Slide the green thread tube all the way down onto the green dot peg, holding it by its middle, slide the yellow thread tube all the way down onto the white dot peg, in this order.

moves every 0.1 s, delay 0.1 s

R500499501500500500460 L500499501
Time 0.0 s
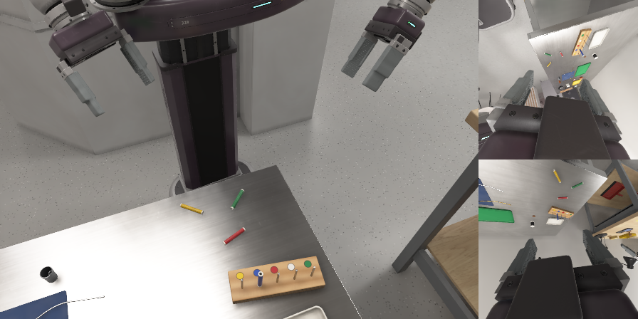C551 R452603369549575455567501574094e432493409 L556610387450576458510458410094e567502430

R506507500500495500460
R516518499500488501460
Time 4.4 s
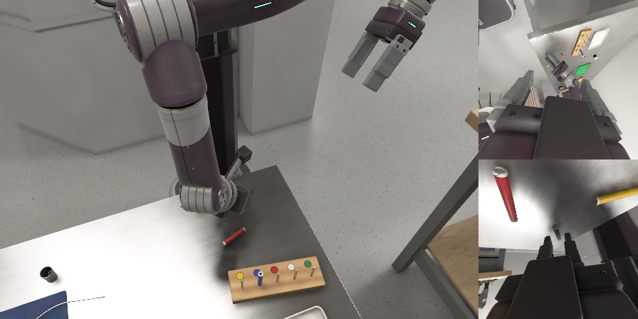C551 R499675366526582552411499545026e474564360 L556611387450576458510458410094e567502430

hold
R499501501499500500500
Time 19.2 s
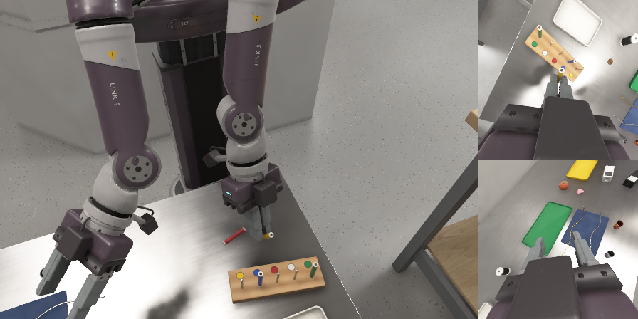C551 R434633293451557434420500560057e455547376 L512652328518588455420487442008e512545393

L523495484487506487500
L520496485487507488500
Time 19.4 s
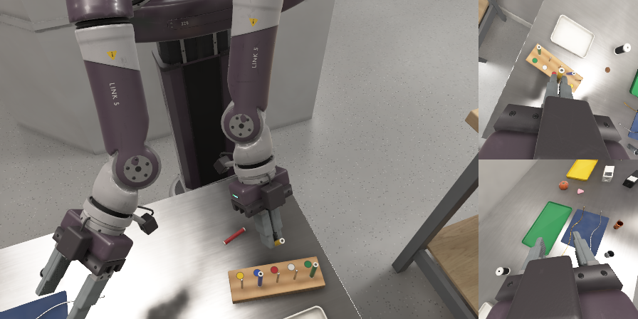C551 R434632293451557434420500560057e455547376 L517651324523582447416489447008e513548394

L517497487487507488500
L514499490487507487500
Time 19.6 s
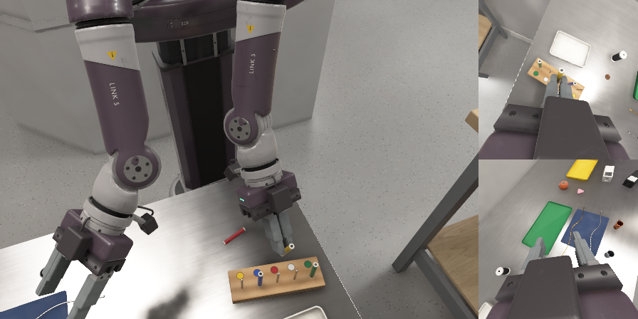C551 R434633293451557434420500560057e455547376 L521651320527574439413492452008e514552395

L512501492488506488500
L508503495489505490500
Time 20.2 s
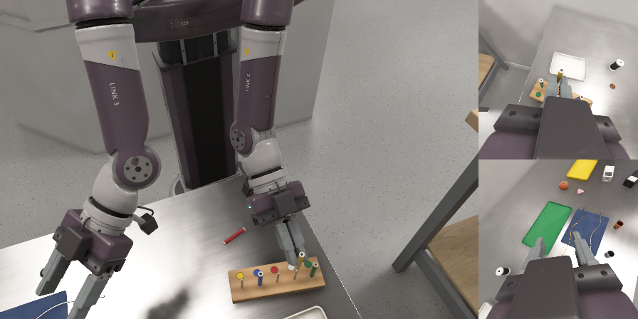C551 R434633293451557434420500560057e455547376 L525652317532558425408500460008e514560397

hold
hold
L501508504
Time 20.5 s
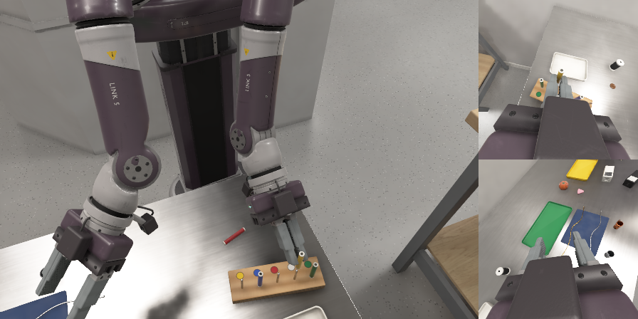C551 R434633293451557434420500560057e455547376 L525652317532558425408500460008e514560397

L501516506
L501513504
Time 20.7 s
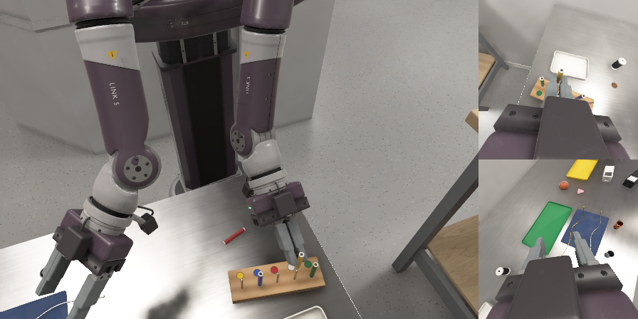C551 R434633293451557434420500560057e455547376 L525655318533558425408500460008e514563397

L501507502
hold
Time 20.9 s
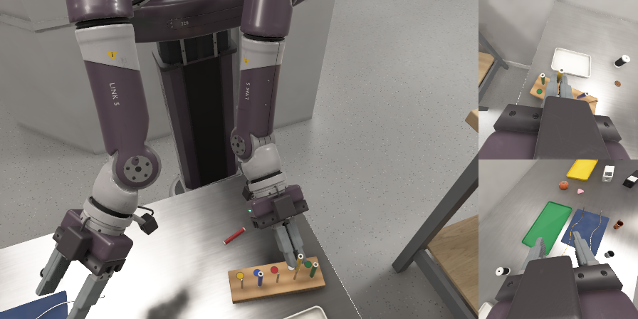C551 R434633293451557434420500560057e455547376 L525657318533558425408500460008e514564397

hold
hold
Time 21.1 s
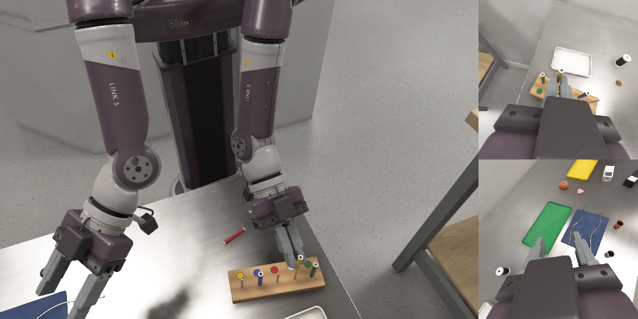C551 R434633293451557434420500560057e455547376 L525657318532558425408500460008e514565397

hold
L500500502
L500502502
L500504502
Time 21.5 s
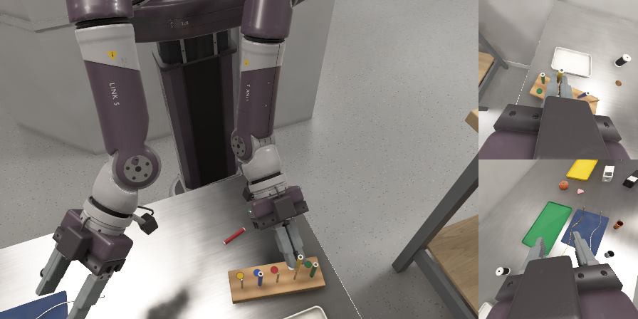C551 R434633293451557434420500560057e455547376 L525658318532558425408500460008e514565397

L500506501
hold
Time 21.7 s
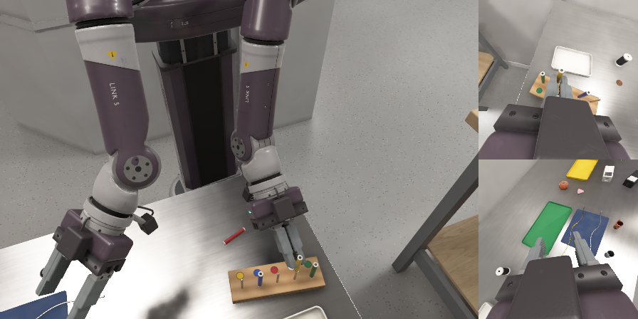C551 R434633293451557434420500560057e455547376 L525659318533558425408500460008e514567397

L501501501
hold
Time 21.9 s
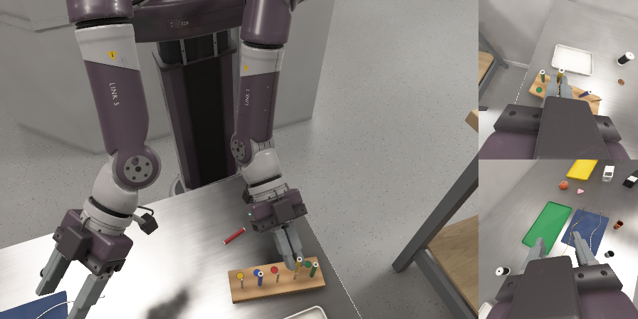C551 R434633293451557434420500560057e455547376 L525660318533558425408500460008e514567397

hold
L500506502
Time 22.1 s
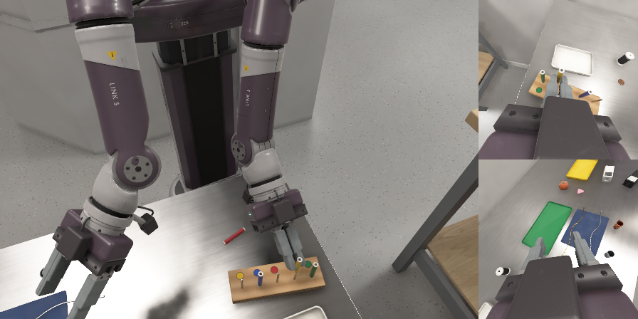C551 R434633293451557434420500560057e455547376 L525660318532558425408500460008e514567397

L500514502
L500518501
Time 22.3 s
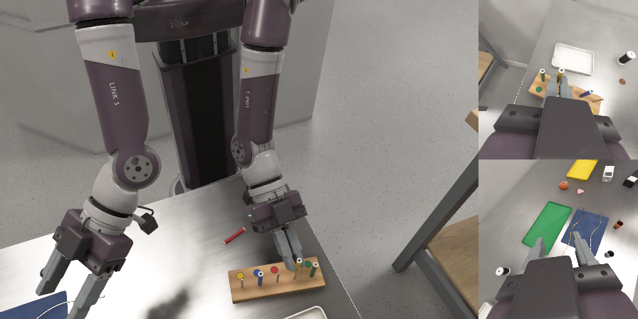C551 R434633293451557434420500560057e455547376 L525663318533558425408500460008e514571397

L500516501500501500500
L500511502
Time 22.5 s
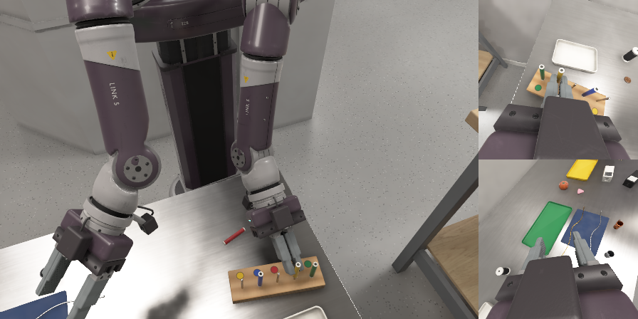C551 R434633293451557434420500560057e455547376 L525667318533558425408500460008e514573397

L501506502
hold
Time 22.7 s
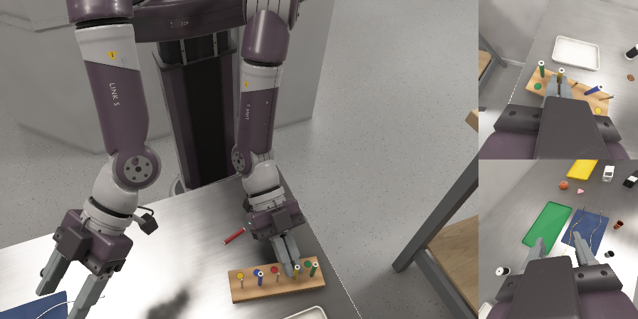C551 R434633293451557434420500560057e455547376 L525669318532558425408500461008e514576397

L501500501500500500511
hold
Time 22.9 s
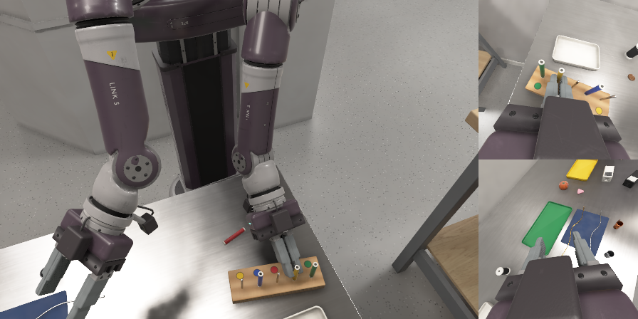C551 R434633293451557434420500560057e455547376 L525669318532558425408500461018e514577397

hold
L500499502
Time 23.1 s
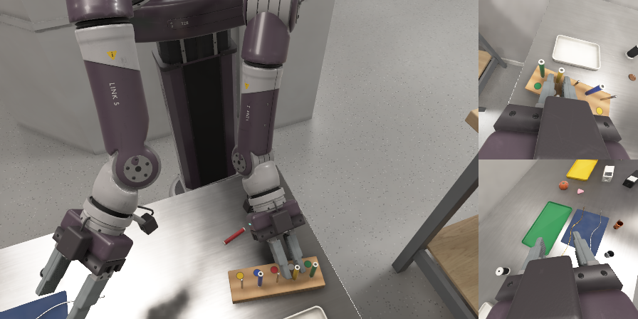C551 R434633293451557434420500560057e455547376 L525669318532558425408500461019e515577397

L500499502
hold
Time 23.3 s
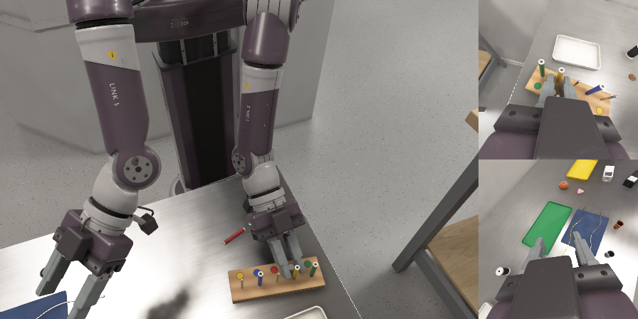C551 R434633293451557434420500560057e455547376 L525669318532558425408500461019e514577397

hold
hold
L498495508
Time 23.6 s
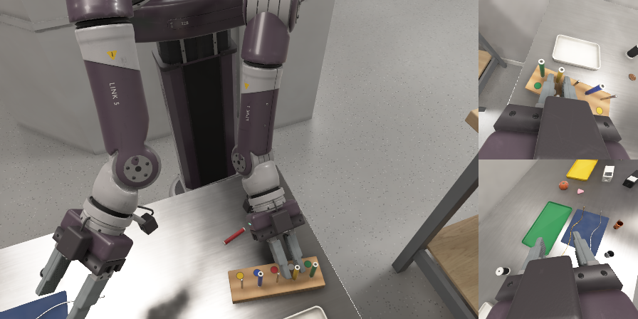C551 R434633293451557434420500560057e455547376 L525669318532558425408500461019e514577397

L495489515
L493478516
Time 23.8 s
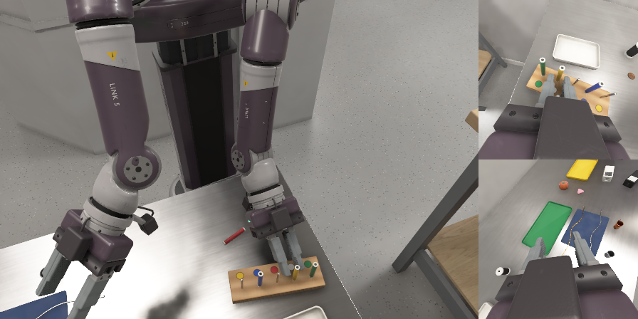C551 R434633293451557434420500560057e455547376 L525668320532558425408500461019e514576398

L493467516
L493459519
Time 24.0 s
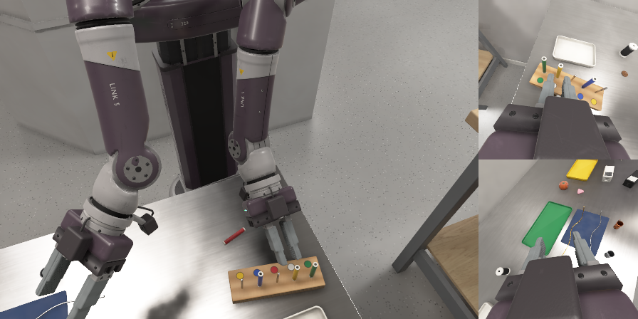C551 R434633293451557434420500560057e455547376 L523663324532558425408500461019e513570399

L492455522500500500537
L491457522e495462522
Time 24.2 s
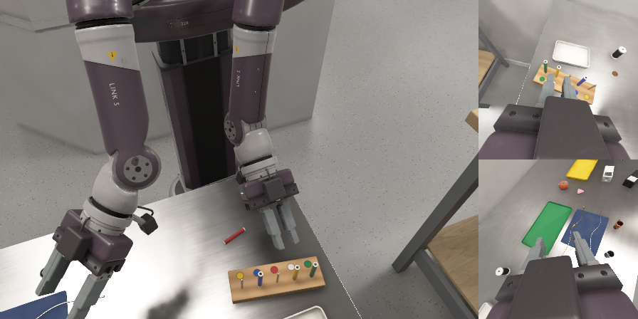C551 R434633293451557434420500560057e455547376 L521651329531558425408500461034e511555402

L492465520
L496479513
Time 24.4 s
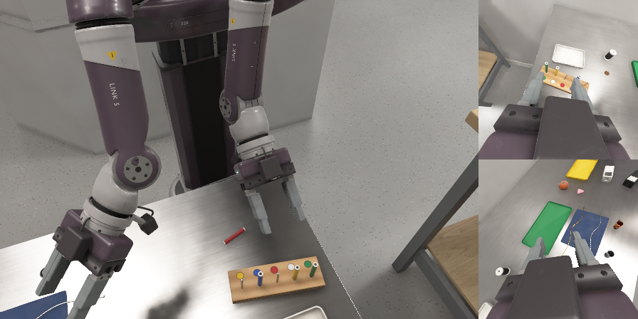C551 R434633293451557434420500560057e455547376 L519643334531558425408500461056e510548408

hold
hold
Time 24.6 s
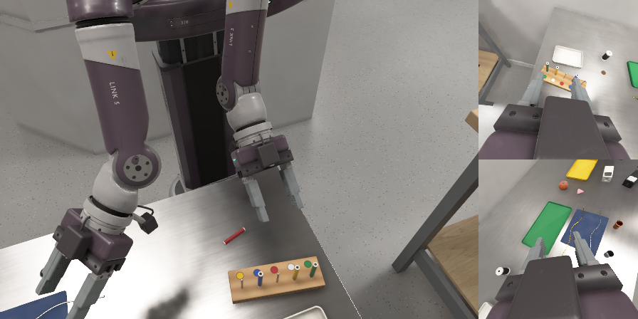C551 R434632293451557434420500560057e455547376 L519642335532558425408500461056e510547408

hold
hold
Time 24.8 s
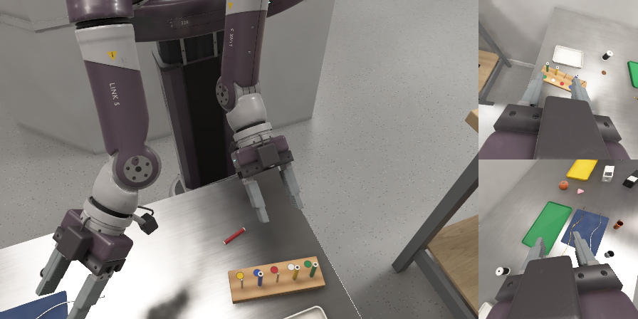C551 R434633293451558434420500560057e455547376 L519642334532558425408500461056e510547408

hold
hold
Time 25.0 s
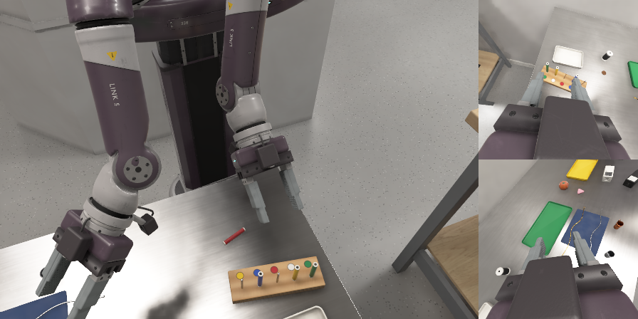C551 R434633293451557434420500560057e455547376 L519642334532558425408500461056e510547408

hold
hold
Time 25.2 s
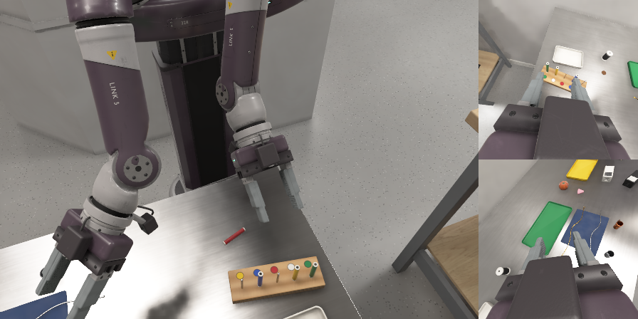C551 R434632293451557434420500560057e455547376 L519642334532558425408500461056e510547408

hold
hold
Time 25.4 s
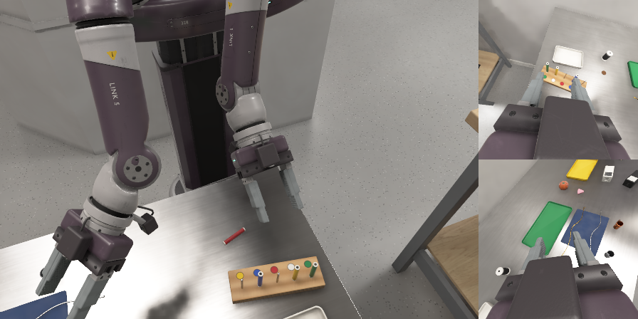C551 R434633293451557434420500560057e455547376 L519642334532558425408500461056e510547408

hold
hold
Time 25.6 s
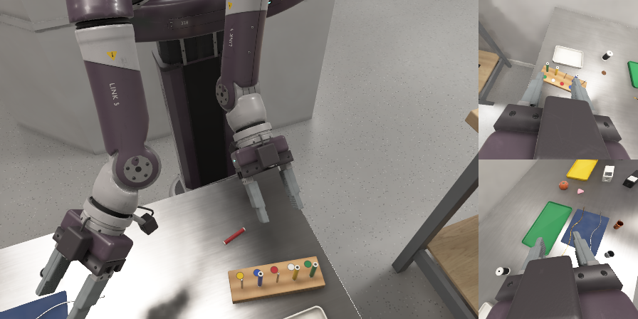C551 R434633293451557434420500560057e455547376 L519642334532558425408500461056e510547408

hold
hold
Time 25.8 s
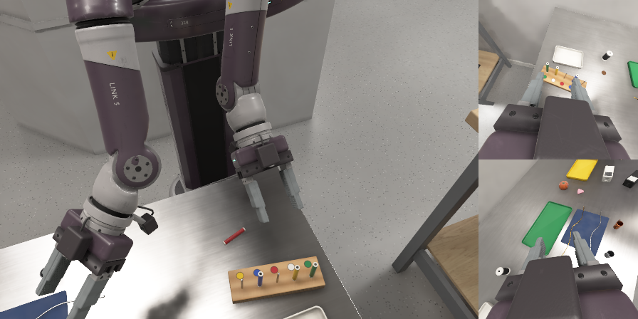C551 R434633293451557434420500560057e455547376 L519642334532558425408500461056e510547408

done
